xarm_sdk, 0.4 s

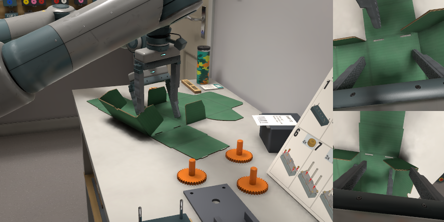R 591 -29 106, 3 7 -100, -99 -15 -4, 114. L 638 37 19, 7 -42 -90, -99 -16 0, 126. Base. Camera 63 -997 501, 47 81 -36, 87 -50 1
right.set_servo_cartesian([591.0, -28.8, 105.9, -177.5, 3.9, -81.2])
right.set_gripper_position(754)
left.set_servo_cartesian([638.5, 36.9, 18.5, -180.0, -25.4, -80.8])
left.set_gripper_position(834)
base.move(0.0, 0.0, 0.0)

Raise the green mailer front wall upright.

right.set_servo_cartesian([637.2, -21.8, 96.0, -177.0, 3.8, -81.2])
right.set_gripper_position(747)
left.set_servo_cartesian([636.5, 36.4, 6.6, -180.3, -24.9, -81.0])
left.set_gripper_position(839)
base.move(0.0, 0.1, 0.0)
